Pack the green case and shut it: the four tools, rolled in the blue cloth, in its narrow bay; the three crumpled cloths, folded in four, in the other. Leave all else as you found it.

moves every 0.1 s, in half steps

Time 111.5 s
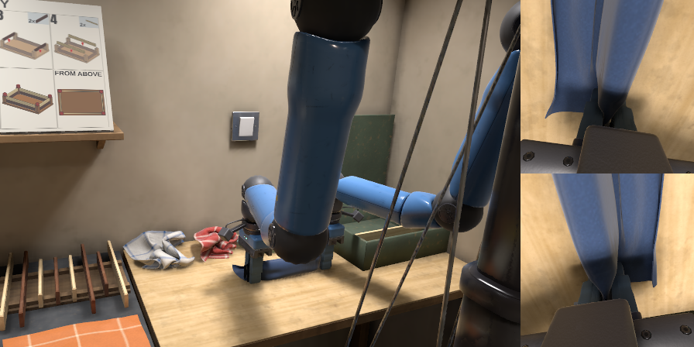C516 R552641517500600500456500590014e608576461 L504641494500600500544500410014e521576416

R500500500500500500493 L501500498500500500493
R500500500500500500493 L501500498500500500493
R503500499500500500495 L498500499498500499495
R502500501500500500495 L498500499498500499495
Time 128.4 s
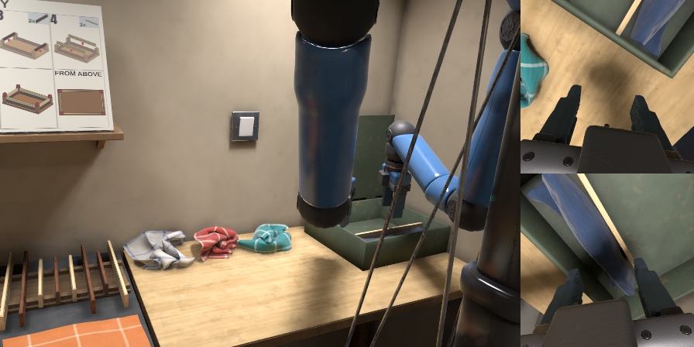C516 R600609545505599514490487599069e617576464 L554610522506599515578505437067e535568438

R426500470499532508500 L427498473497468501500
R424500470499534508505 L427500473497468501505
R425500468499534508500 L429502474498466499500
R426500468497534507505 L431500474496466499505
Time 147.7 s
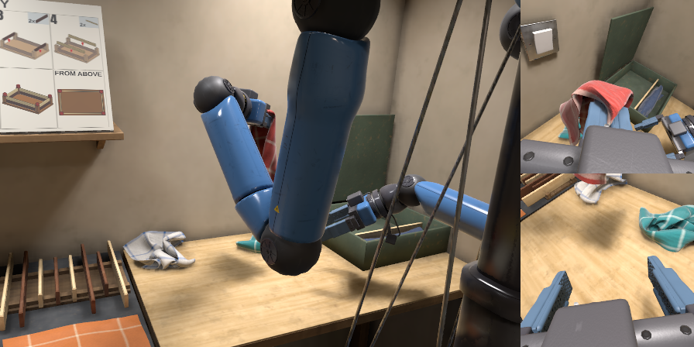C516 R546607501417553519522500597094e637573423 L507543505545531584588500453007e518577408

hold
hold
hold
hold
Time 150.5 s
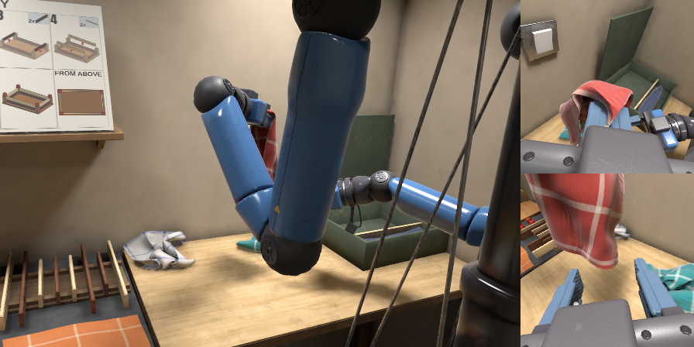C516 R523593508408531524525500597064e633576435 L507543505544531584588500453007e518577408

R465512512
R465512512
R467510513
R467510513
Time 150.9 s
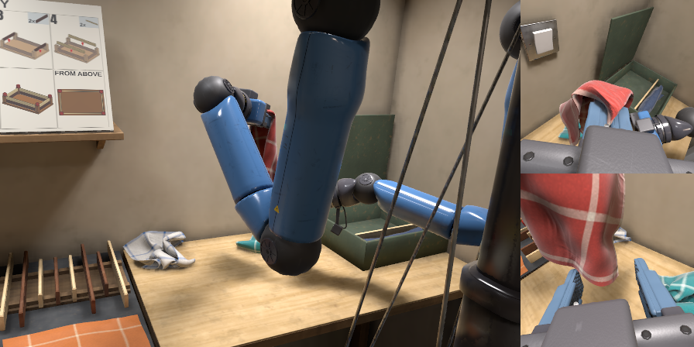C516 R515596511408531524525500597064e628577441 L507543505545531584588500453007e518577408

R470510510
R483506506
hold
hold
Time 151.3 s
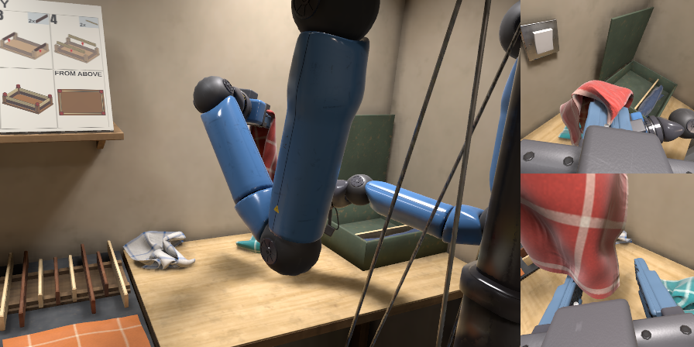C516 R512597512408531524525500597064e625578444 L507543505545531584588500453007e518577408

R501498498500500500476
hold
R500500500
hold
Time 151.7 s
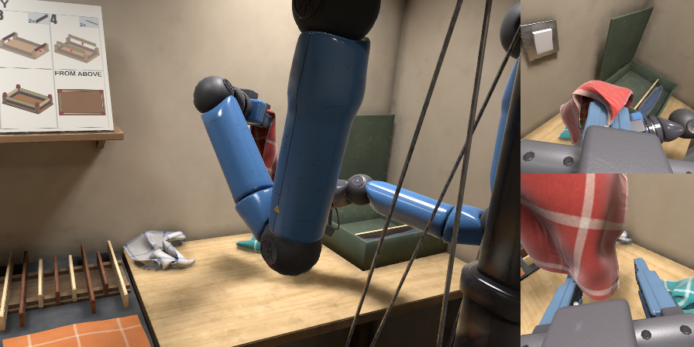C516 R512597512408531524525500597056e625578444 L507543505545531584588500453007e518577408

hold
hold
R500500500500500500480
hold
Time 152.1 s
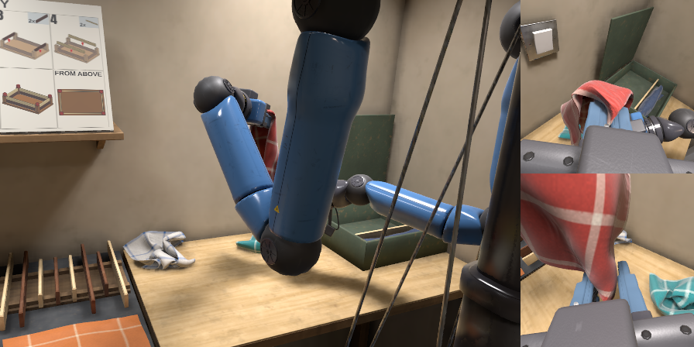C516 R512597512408531524525500597020e625578444 L507543505545531584588500453007e518577408

hold
hold
R500498500500500500490
R501498498500500500490
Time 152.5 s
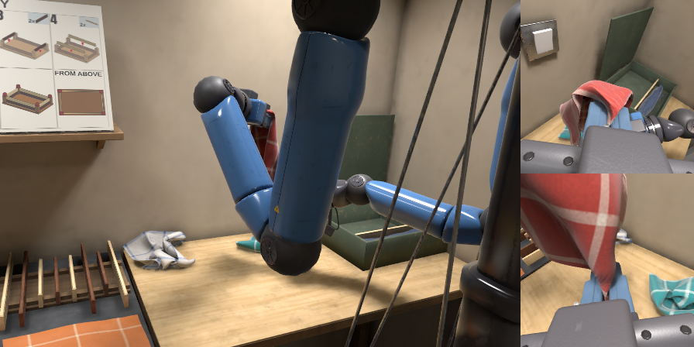C516 R512597512408531524525500597010e625578444 L507543505545531584588500453007e518577408

R501500498500500500495
R500500500500500500495
hold
hold
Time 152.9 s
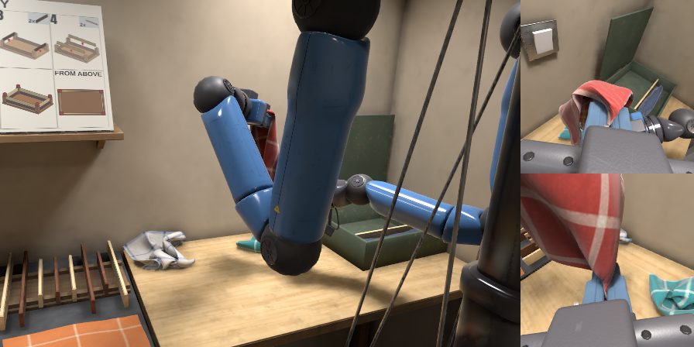C516 R512597512408531524525500597007e625578444 L507543505545531584588500453007e518577408

hold
hold
hold
hold
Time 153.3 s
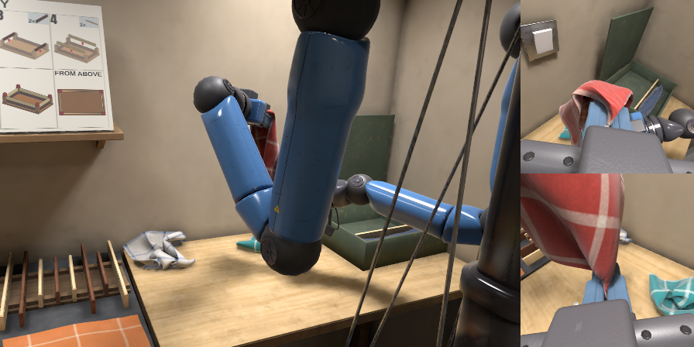C516 R512597512408531524525500597007e625578444 L507543505545531584588500453007e518577408

R513492505504500495500 L499506497
R528484511511500489500 L495514496499498502500
R541474516517500485500 L490520492497496501500
R546466520523498481500 L487524488497496501500
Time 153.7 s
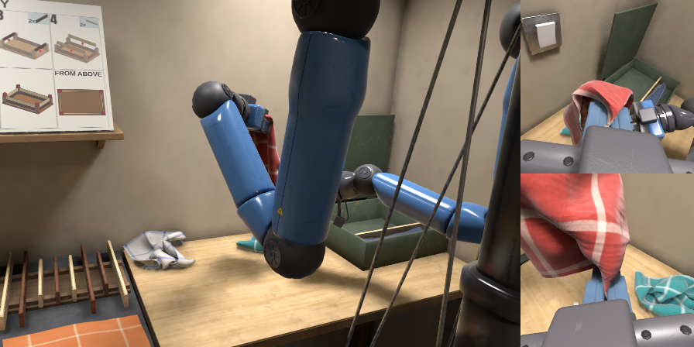C516 R518593515411536527524488596007e627577442 L505546504543532584589500455007e519577406

R544464520523498479500 L488528487495496502500
R540464518523500479500 L490528487
R535462516523500479500 L489526489497498503500
R529460514523498479500 L487528490495496502500
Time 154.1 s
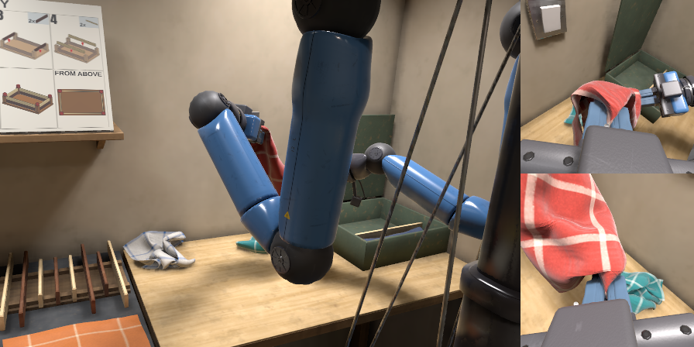C516 R527584518417545534520467592007e628577441 L503553501540536584590500457007e522578403

R523460512523498479500 L487528488495496502500
R516458509523500481500 L487528488495496502500
R509458506523500481500 L487528488497496503500
R505458504523498481500 L487526488497496501500
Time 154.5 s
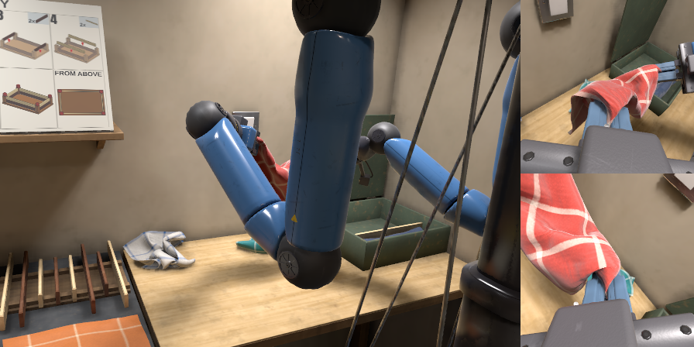C516 R530575520424550542512449585007e626578443 L500559498537539584592500460007e524578400

R501456503523498481500 L491522490497496501500
R498452499523500481500 L494516493497498501523
R494452498523500481500 L497508497
R492452499521498480500 L497504497498500499530
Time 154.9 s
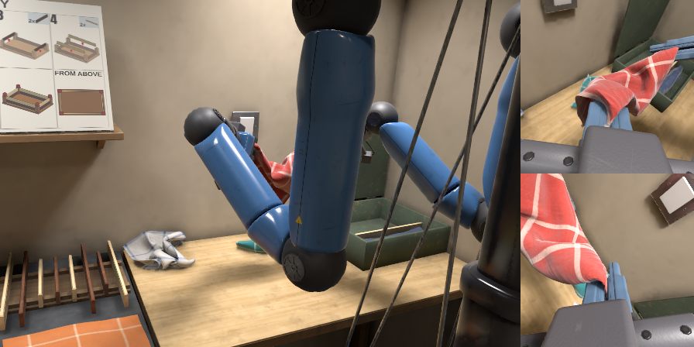C516 R530565520432553550503433574007e622578447 L498562497536540584592500461007e526578398

R488450497521498480500 L495512485497498501500
R485450494523498481500 L494522472497494503540
R482448491523498481500 L495534459495492502529
R480448490521500480500 L496544451495490502525
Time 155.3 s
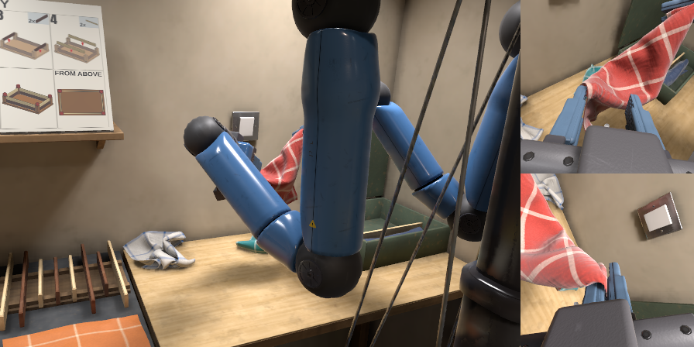C516 R526553519439554558491422562007e613577453 L497568490531544584594500465056e531577394

R478456489517500483500 L498550456495490502500
R482466491513500488500 L502552468493490501508
R491482496509500495500 L508552480495492502500
L513550488497494501508
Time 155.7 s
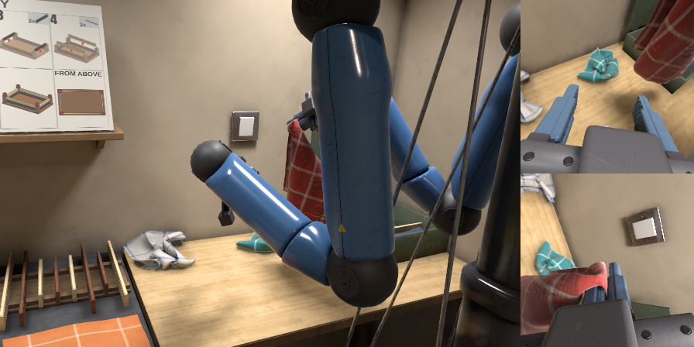C516 R523548517443553563485418555007e604576456 L498580484525547585596500472074e541575385

R500500500500498500500 L519550495497496501500
L527552498497496501507
L533554503498496499500
L538554509498496499505
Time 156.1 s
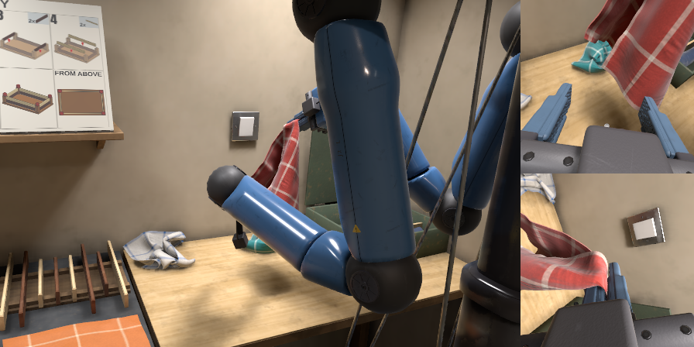C516 R523548517443553563485418555007e605576456 L504592484522548585597500475088e546573378

L544554513497496501500
L549552517497496501500
L545544518
L535532516500498500500
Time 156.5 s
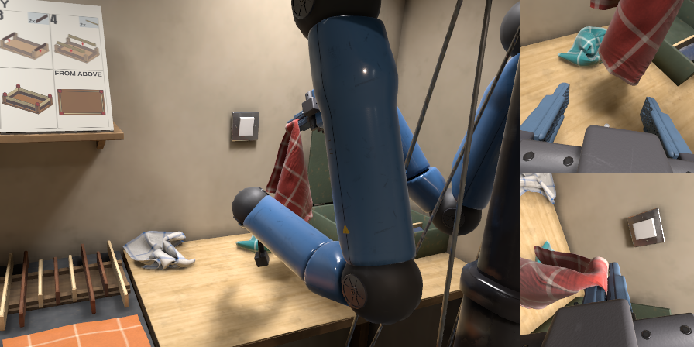C516 R523548517443553563485418555007e605576456 L514603488520550584597500477088e543571369

L518516509
L506504502
hold
hold
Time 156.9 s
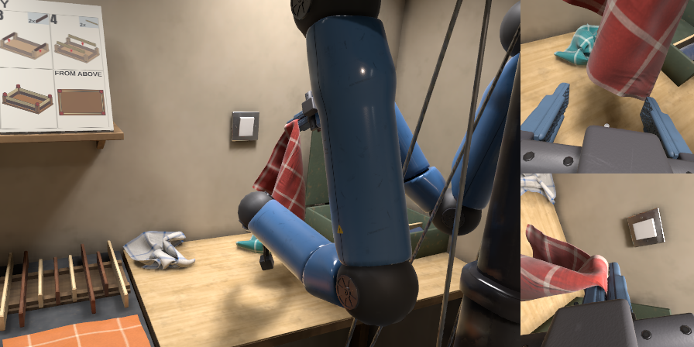C516 R523548517443553563485418555007e605576456 L516604488520550585597500478088e541571368

hold
hold
hold
hold
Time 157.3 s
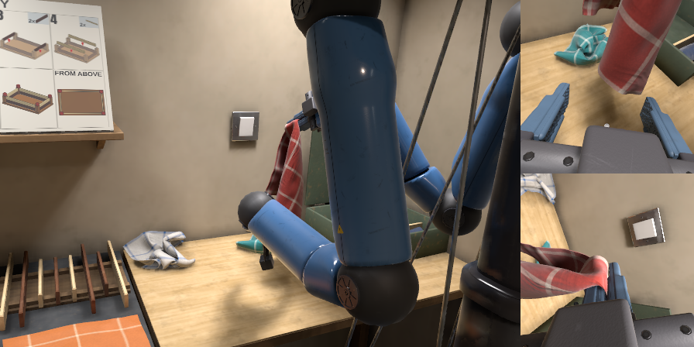C516 R523548517443553563485418555007e605576456 L516604488520550585597500477088e542571368

hold
hold
hold
hold
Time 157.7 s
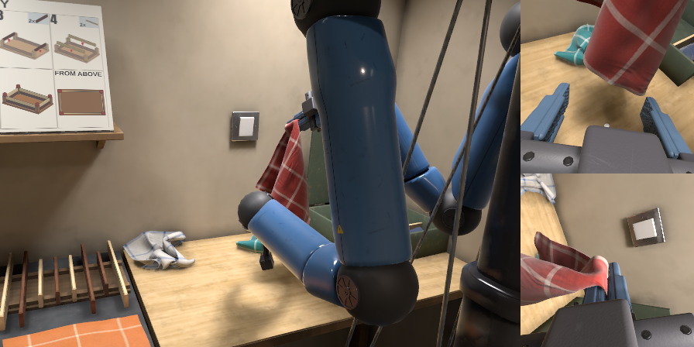C516 R523548517443553563485418555007e605576456 L516604488520550585597500477088e541571368

hold
hold
hold
hold
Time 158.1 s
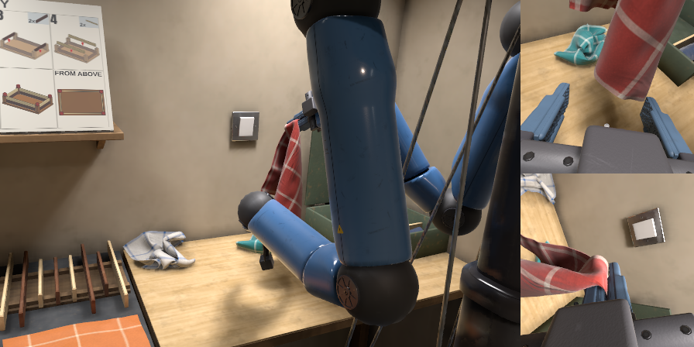C516 R523548517443553563485418555007e605576456 L516604488520550585597500477088e541571368

hold
hold
hold
hold
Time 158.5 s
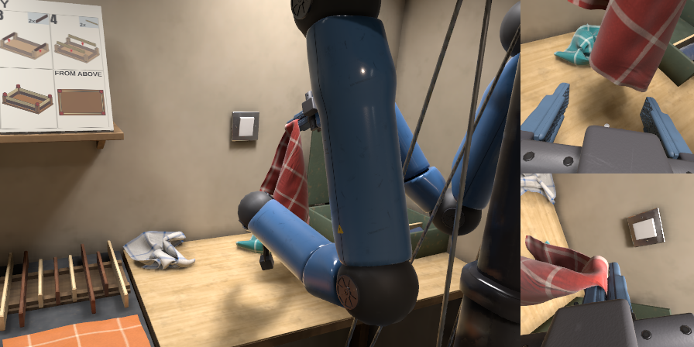C516 R523548517443553563485418555007e605576456 L516604488520550585597500477088e541571368

L488490493500506500500
L473478487503512499491
L460466488505518498500
L455460488508524497484
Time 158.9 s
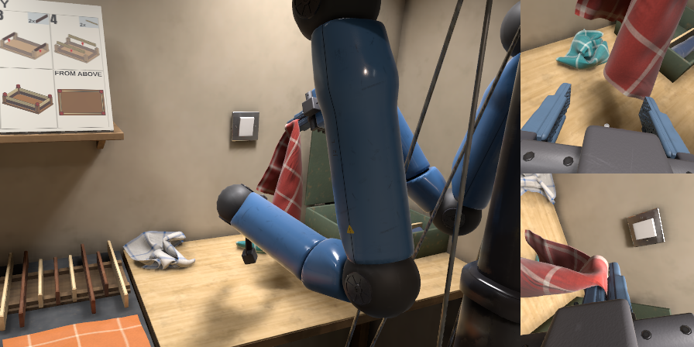C516 R523547517443553563485418555007e605576456 L509598486529547583594500467077e545572375

L459460494508526497500
L466460504508526497492
L477460514508528497500
L487462523508530497491
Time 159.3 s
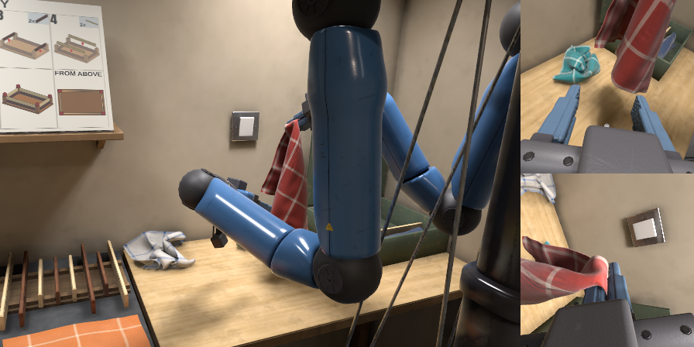C516 R523548517443553563485418555007e605576456 L503589487548541578585500448058e537577389

L488464534507530494500
L486466542507530494495
L484472539506526496500
L487480532506518496500
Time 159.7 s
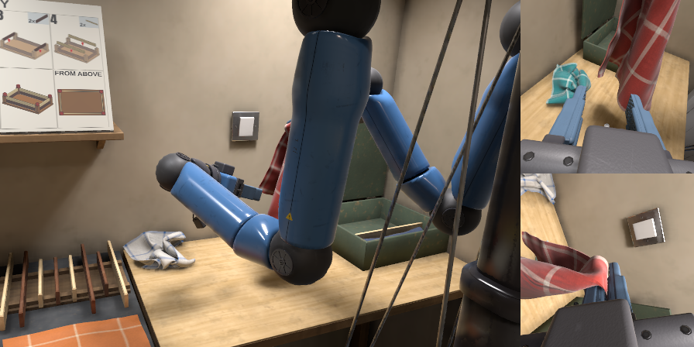C516 R523548517443553563485418555007e605576456 L499583496565535568572500431050e521578402

L495488517503510497500
hold
hold
L501500498
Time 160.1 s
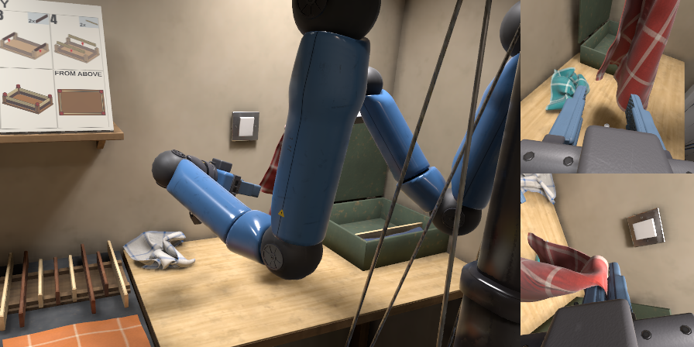C516 R523548517443553563485418555007e605576456 L499582497567534566570500429050e518577405

hold
hold
hold
hold
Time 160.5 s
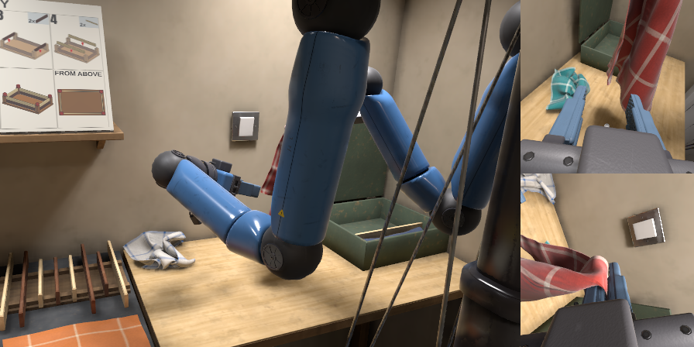C516 R523548517443553563485418555007e605576456 L499582497567534566571500429050e518577405

hold
hold
hold
hold
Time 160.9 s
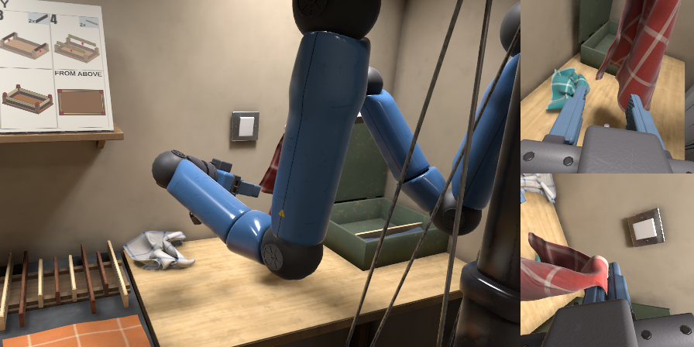C516 R523548517443553563485418555007e605576456 L499582497567534566571500429050e518577405

hold
hold
hold
hold
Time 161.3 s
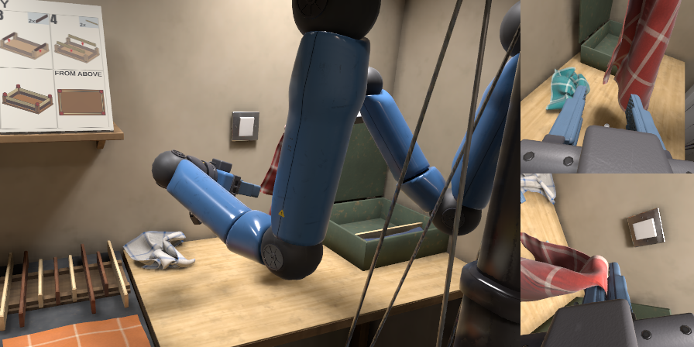C516 R523548517443553563485418555007e605576456 L499582497567534566571500429050e518577405

hold
hold
hold
hold
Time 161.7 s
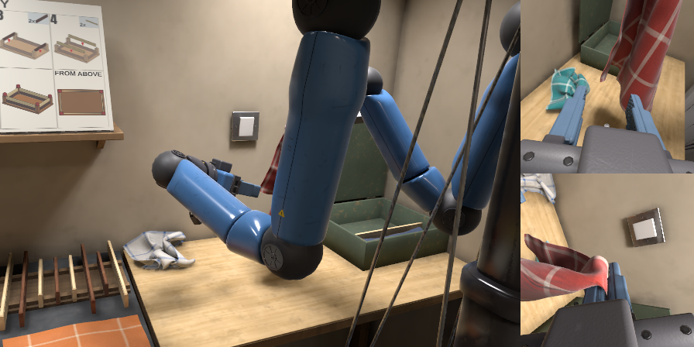C516 R523548517443553563485418555007e605576456 L499582497567534566571500429050e518577405

hold
hold
hold
hold
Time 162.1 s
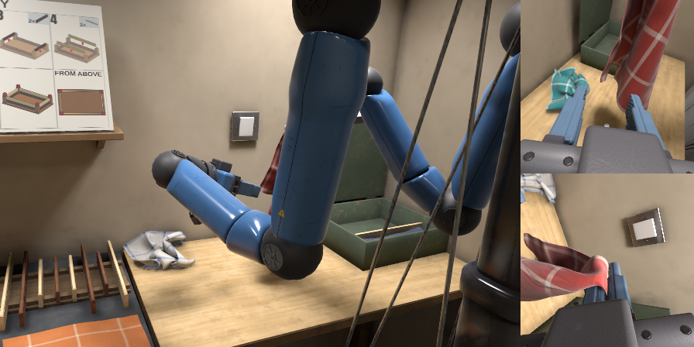C516 R523548517443553563485418555007e605576456 L499582497567534566571500429050e518577405

hold
hold
hold
hold
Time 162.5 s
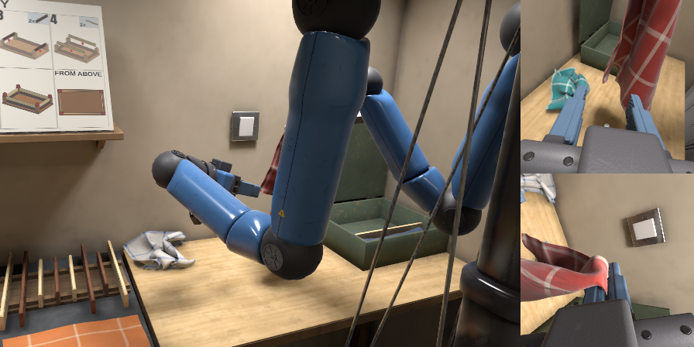C516 R523548517443553563485418555007e605576456 L499582497567534566571500429050e518577405

hold
hold
hold
hold
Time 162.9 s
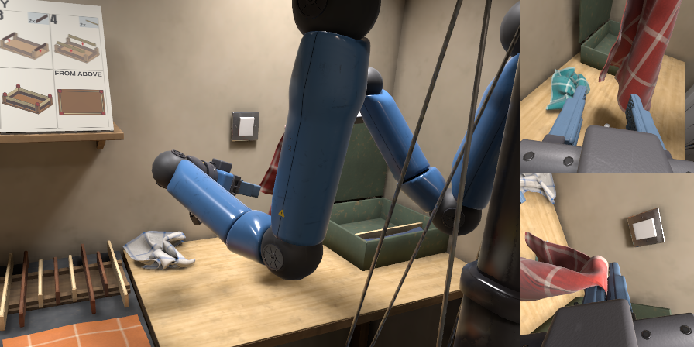C516 R523548517443553563485418555007e605576456 L499582497567534566571500429050e518577405

hold
hold
hold
hold
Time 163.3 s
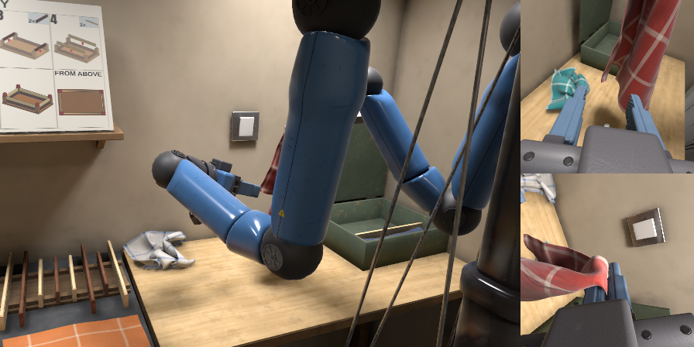C516 R523548517443553563485418555007e605576456 L499582497567534566571500429050e518577405

hold
hold
hold
hold
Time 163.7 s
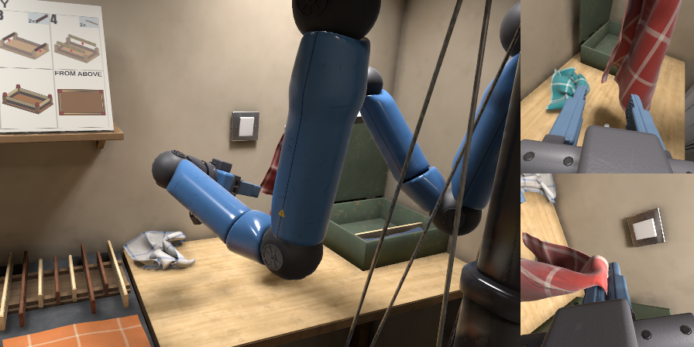C516 R523548517443553563485418555007e605576456 L499582497567534566571500429050e518577405

hold
hold
hold
hold
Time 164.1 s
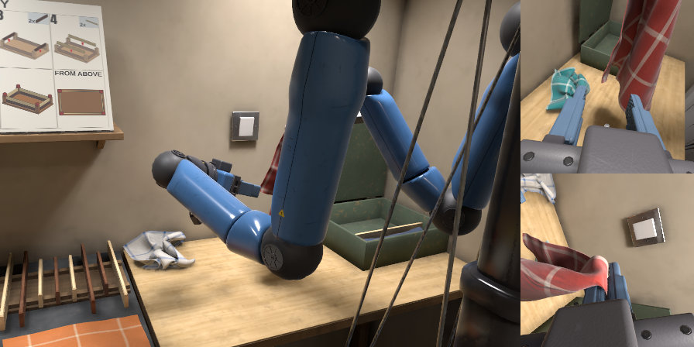C516 R523548517443553563485418555007e605576456 L499582497567534566571500429050e518577405

hold
hold
hold
hold
L509506514500500500497
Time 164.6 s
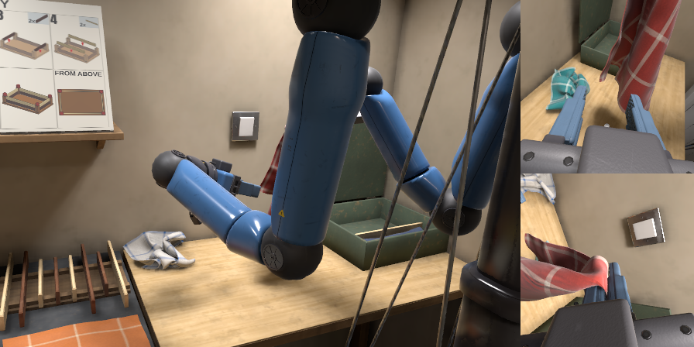C516 R523548517443553563485418555007e605576456 L499582498567534567571500429050e518577405

L518510531
L520512536
L519512533
L518510525500498500497
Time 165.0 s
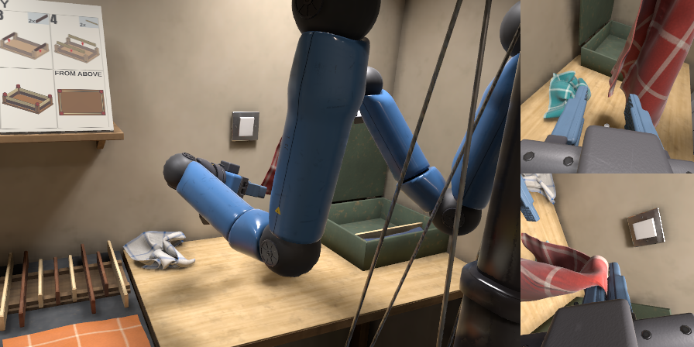C516 R523548517443553563485418555007e605576456 L504585505567534566571500429046e518577407

L519508518
L517508516500500500500
L517508516
L517508517
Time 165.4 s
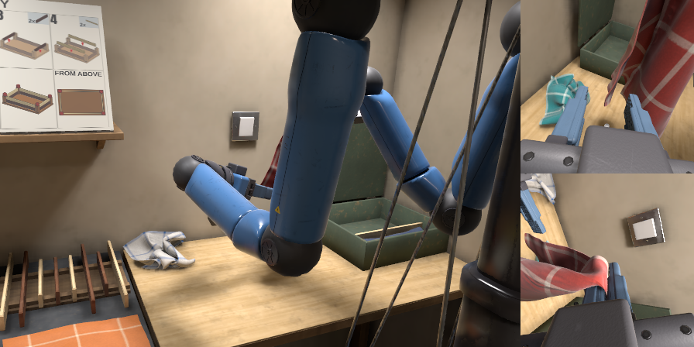C516 R523548517443553563485418555007e605576456 L508587509567534567571500429046e518577408

L515508517
L509504510
hold
hold
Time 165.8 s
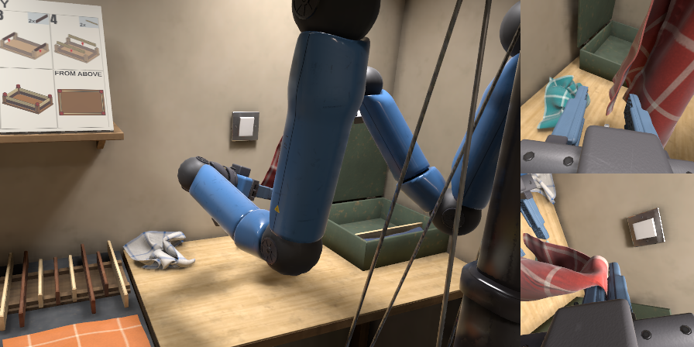C516 R523548517443553563485418555007e605576456 L509588511566534567571500429046e518577408

L501500498500500500479
hold
hold
hold
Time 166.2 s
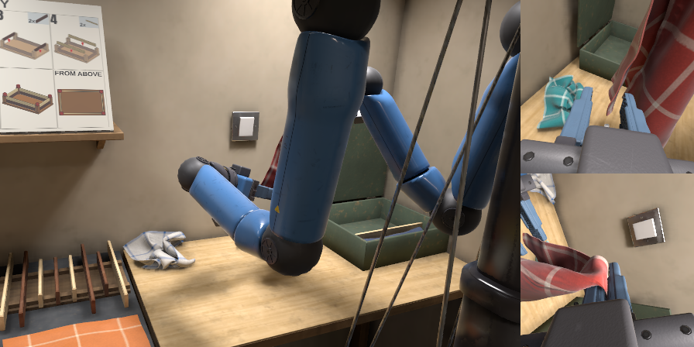C516 R523548517443553563485418555007e605576456 L509588511566534567571500429028e518577408

hold
hold
L500498500500500500475
hold
